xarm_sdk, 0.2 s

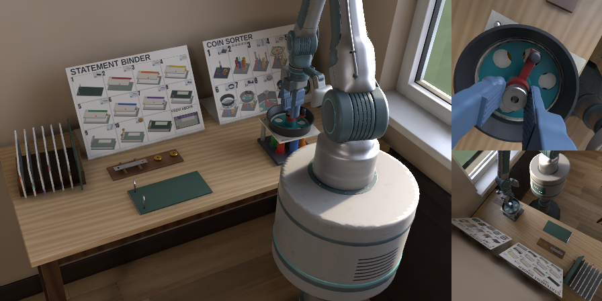R 441 -88 154, 0 -1 -100, -98 -19 0, 27. Base. Camera -825 689 1076, 74 -32 -59, -37 -93 3
arm.set_servo_cartesian([441.5, -88.2, 154.1, 180.0, -0.5, -79.0])
arm.set_gripper_position(253)
base.move(0.0, 0.0, 0.0)

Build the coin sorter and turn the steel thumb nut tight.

arm.set_servo_cartesian([442.1, -81.5, 154.0, 179.8, 0.0, -107.5])
arm.set_gripper_position(198)
base.move(0.1, -0.1, 0.0)
